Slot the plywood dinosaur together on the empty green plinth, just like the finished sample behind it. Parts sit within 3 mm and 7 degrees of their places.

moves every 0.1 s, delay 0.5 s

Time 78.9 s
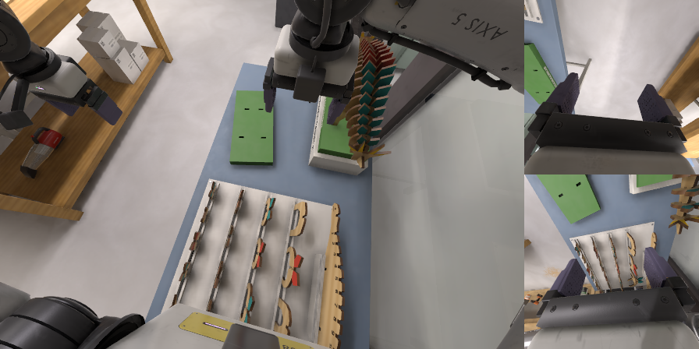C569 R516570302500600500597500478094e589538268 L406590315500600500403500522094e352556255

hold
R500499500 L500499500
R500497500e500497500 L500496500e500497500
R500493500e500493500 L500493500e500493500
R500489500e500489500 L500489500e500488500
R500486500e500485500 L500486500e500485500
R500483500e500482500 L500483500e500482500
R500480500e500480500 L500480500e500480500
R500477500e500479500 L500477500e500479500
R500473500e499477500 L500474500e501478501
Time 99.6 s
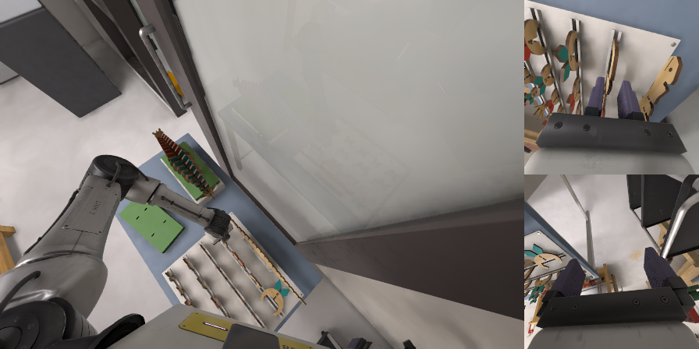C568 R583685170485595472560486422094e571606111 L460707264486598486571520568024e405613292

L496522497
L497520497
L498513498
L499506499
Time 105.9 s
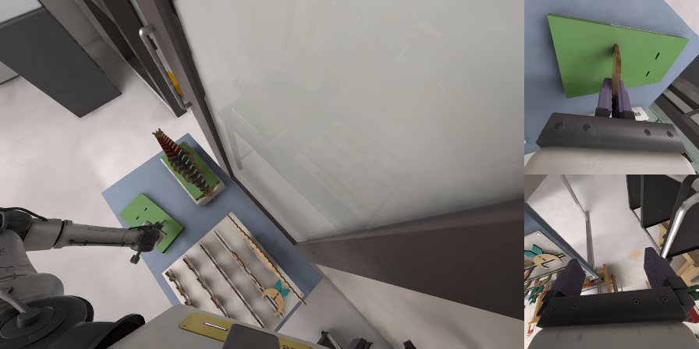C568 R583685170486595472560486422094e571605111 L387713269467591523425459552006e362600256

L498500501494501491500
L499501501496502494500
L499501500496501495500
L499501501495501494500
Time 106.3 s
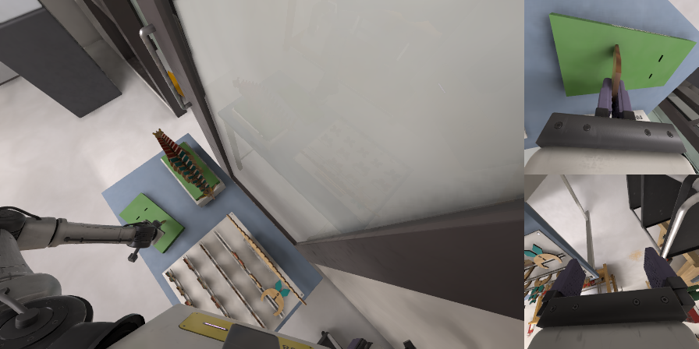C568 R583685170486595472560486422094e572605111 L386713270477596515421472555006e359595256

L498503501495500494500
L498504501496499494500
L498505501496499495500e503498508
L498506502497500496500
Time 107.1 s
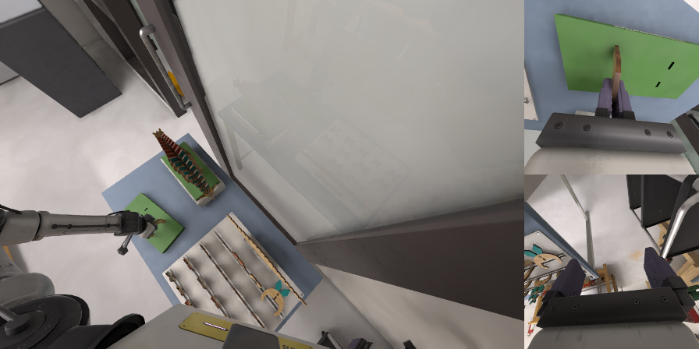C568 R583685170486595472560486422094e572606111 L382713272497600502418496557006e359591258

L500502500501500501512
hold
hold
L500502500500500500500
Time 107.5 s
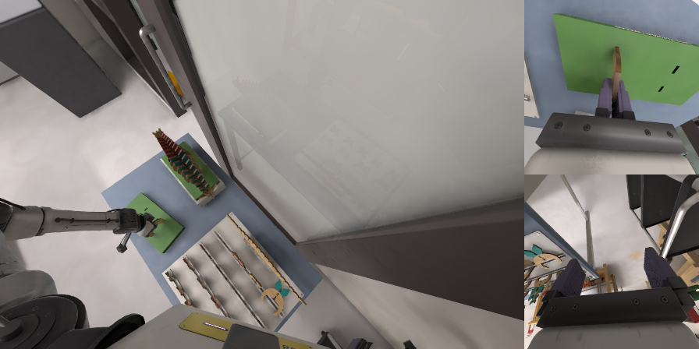C568 R583684170486595472560486422094e571605111 L382715273500600499418501557006e360591259

hold
hold
hold
L500495501
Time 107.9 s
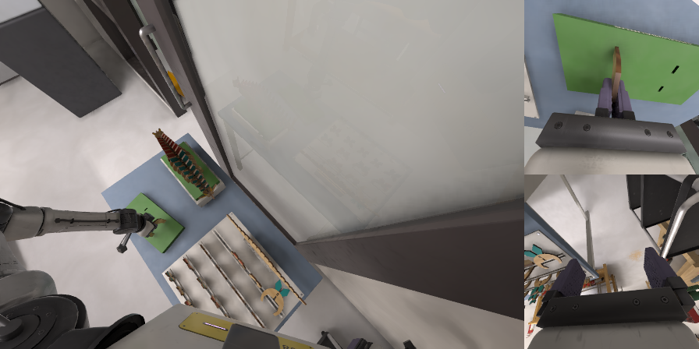C568 R583685170486595472560486422094e571605111 L382715273500600500418500557006e359591259

L500489501
L499479501
L502471499500501500500
L513464494499506501500
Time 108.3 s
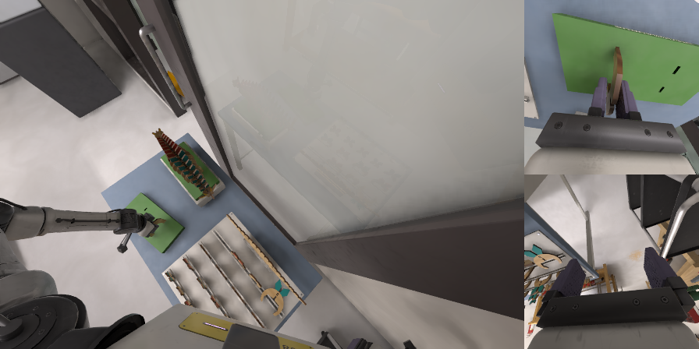C568 R583684170486595472560486422094e571605111 L382715273500600500418500557018e360592259

L526464489499511501500
L537473485499515501500
L542484482498518501500
L546492480498520501500
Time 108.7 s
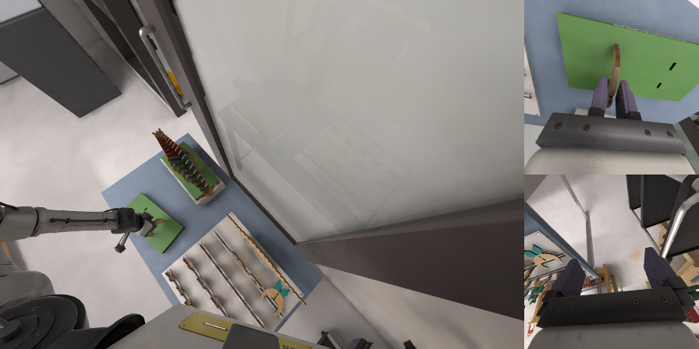C568 R583684170486595472560486422094e571605111 L382709273500600500418500557018e356585256

L545495480498520501500
L545498480498519501500e514521520
L545500481498519500500
L546501481497519500500
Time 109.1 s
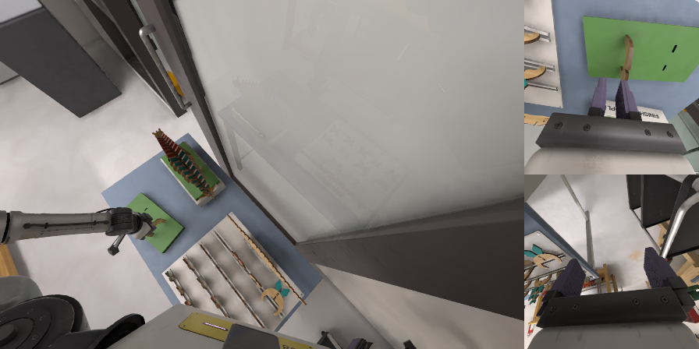C568 R583685170486595472560486422094e571605111 L394696268498600499429499570018e354581254

L545502479497520501506
L545503480497520501500
L545504480497519500500
L544504480497519500500e538533524
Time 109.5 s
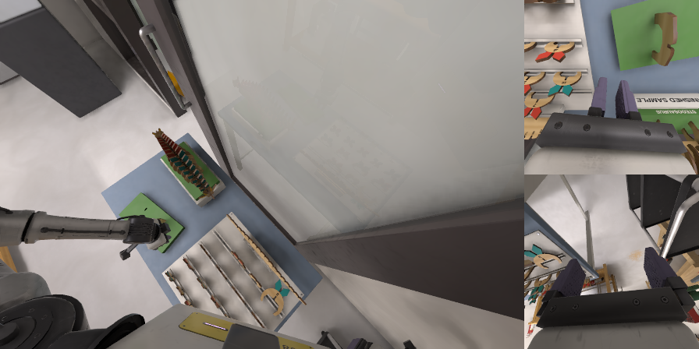C568 R583684170486595472560486422094e571605111 L413694260496600497452501588018e360589261

L545504480497519500500e543533524
L545504481497519500500e546532521
L545504480497519500500e548532517
L544504480497519500500e551530515
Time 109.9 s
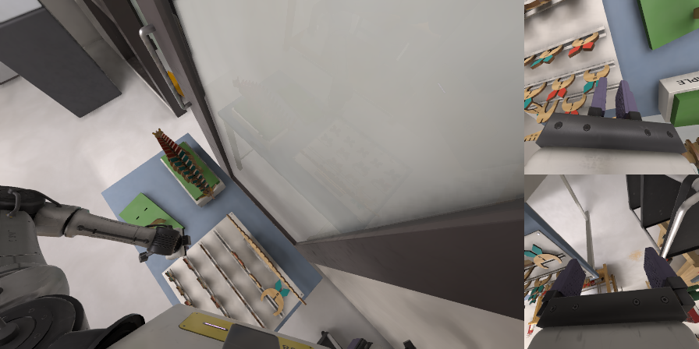C568 R583684170486595472560486422094e571605111 L432695252493600494479504598018e372604271

L545504480497519500500e553527513
L545504481496519500500
L545504480496519500500
L544504480496519499500
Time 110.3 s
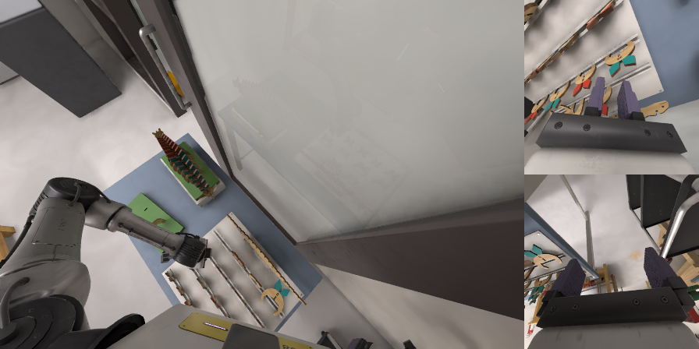C568 R583685170486595472560486422094e571605111 L449696244492599492504508600024e386614278

L544505480496519499500
L544506481496519499500
L544507481496518499500e556510496
L540508483497516499500
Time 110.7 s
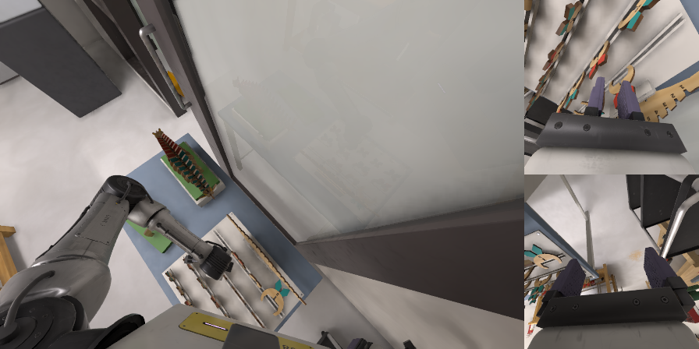C568 R583685170486595472560486422094e571606111 L470698235489599490535513593024e414628284

L533510487497514499500
L518512492
L505513497499503500500
L499509500
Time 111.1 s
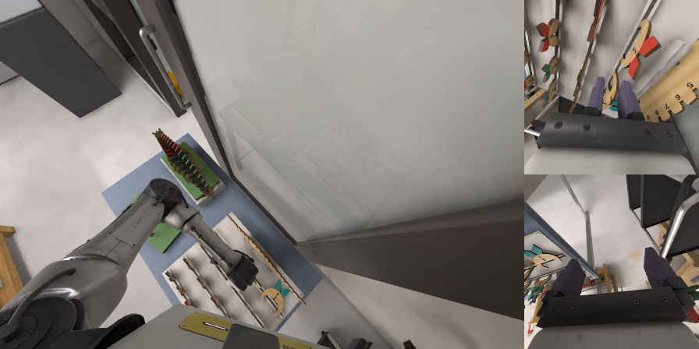C568 R583685170486595472560486422094e571606111 L487700228487598488557517581024e432633283

hold
hold
hold
L499504499
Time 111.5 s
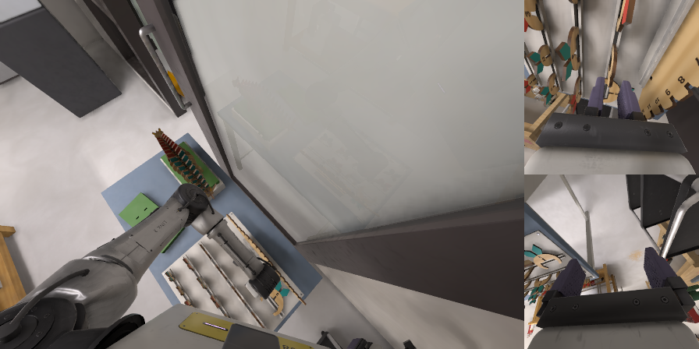C568 R584684170486595472560486422094e571605111 L500705222486598486571520568024e448636280

L498510498
L497517497
L496522497501499499500
L496519497
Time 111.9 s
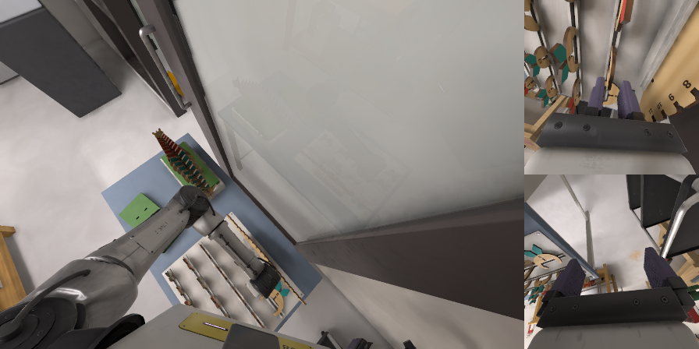C568 R583685170486595472560486422094e571605111 L500707222485598486572520567024e448637280

L497513497
L499506499
hold
hold
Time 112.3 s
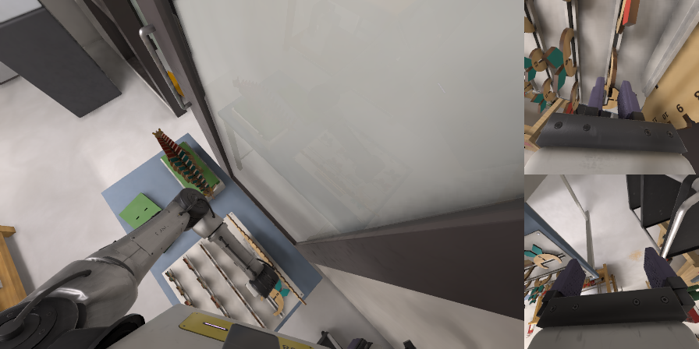C568 R583684170486595472560486422094e571605111 L499713221486598487571519567024e448639277

L500500500500500500476
hold
hold
hold
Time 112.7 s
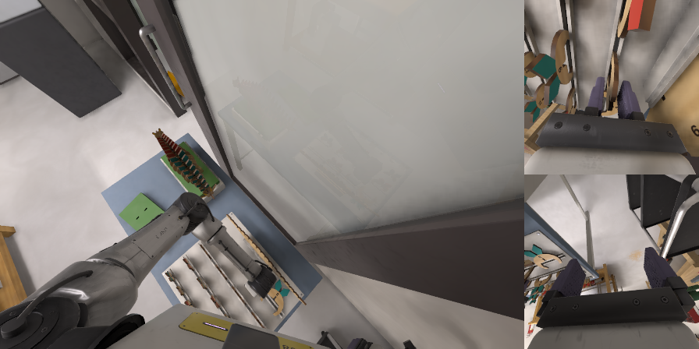C568 R583685170486595472560486422094e571605111 L498717220486598487571519568024e447640275

hold
hold
hold
L500500500500500500500
hold
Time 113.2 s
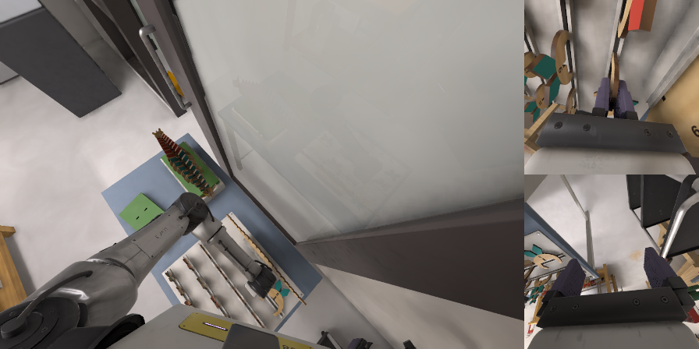C568 R583685170486595472560486422094e571605111 L498717220486598487571519568007e447640275

hold
L501495501
L502488502
L501478503
L498469504501498500500e498489514
L490461508502495501500
L481457513503492502500
L470460518504489503500
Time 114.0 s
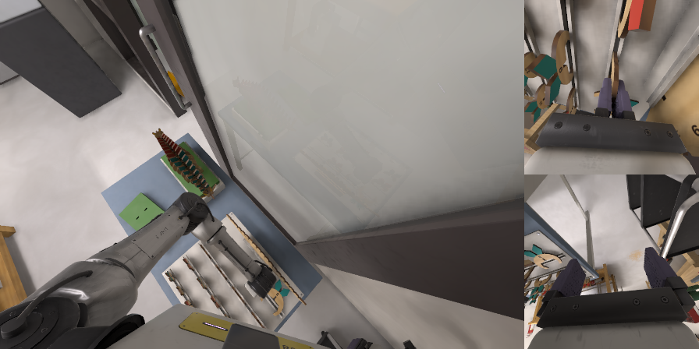C568 R583684170486595472560486422094e571605111 L499715220486598487571519567006e447640276

L462467521505486504500
L456476523506484504500
L453482524506483504500
L450487524507483504500
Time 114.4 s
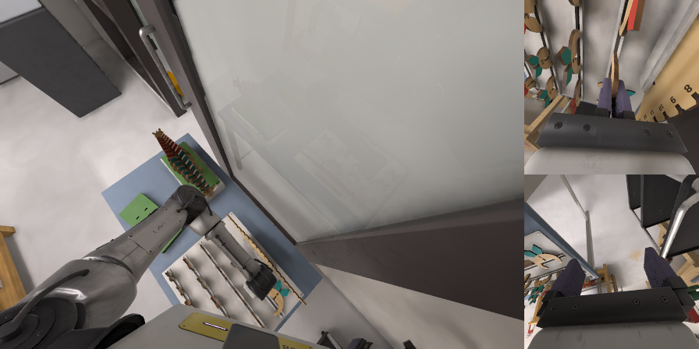C568 R583685170486595472560486422094e571605111 L496702223486598488568518571006e443634283

L451491524507482504500e446478501
L451495523507482503500e445476497
L451497523508483503500e445475492
L450498523508483503500e445472487
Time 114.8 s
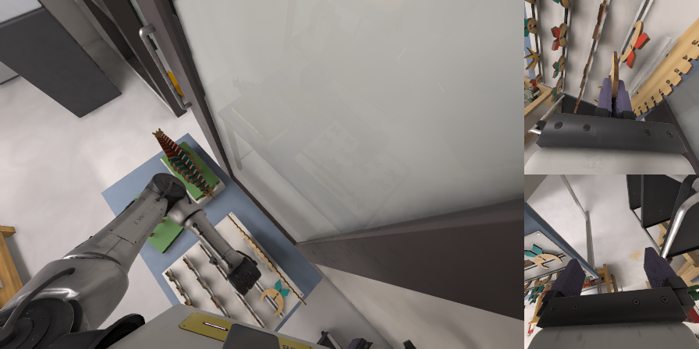C568 R583685170486595472560486422094e571606111 L480689232484598492551515585006e423627288

L450500523508483502500e446469484
L450501523508482502500e449468481
R500500500 L451501523508482501500
L451501523508483501500
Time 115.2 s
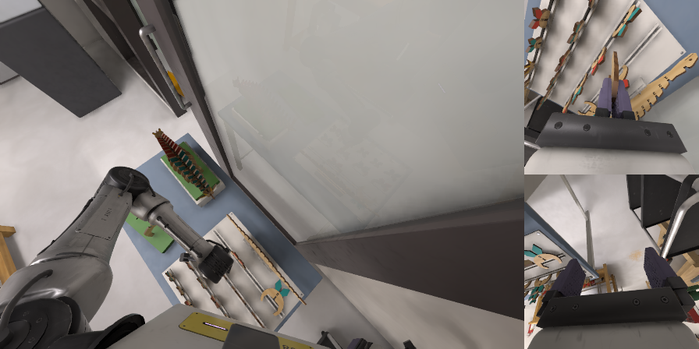C568 R583685170486595472560486422094e572606111 L459685242480598498526508596006e400617286

L451501523508483501500
L451501523509483501500
L451501523509483501500
L451501523508483501500
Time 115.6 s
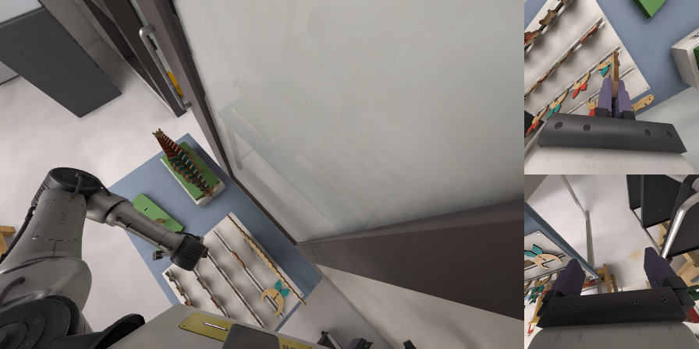C568 R583685170486595472560486422094e571606111 L440685250477597503504498600006e383607281

L451502524509483500500
L451503523509484500500
L451503523509484499500
L451504523509483499500
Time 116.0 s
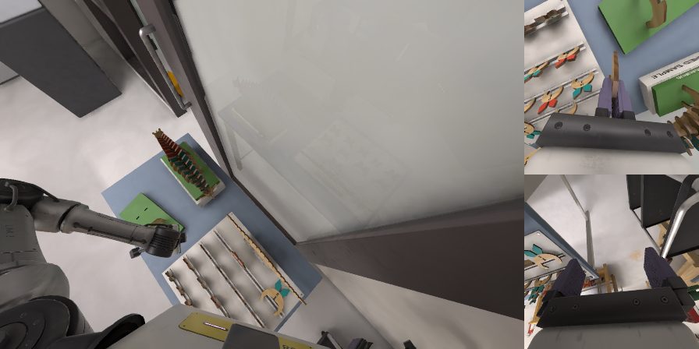C568 R583685170486595472560486422094e572605111 L417685261474596509476484596006e362590266

L450505523510483499500
L451508523510483499500
L452511522509484499500
L457519520508486499500
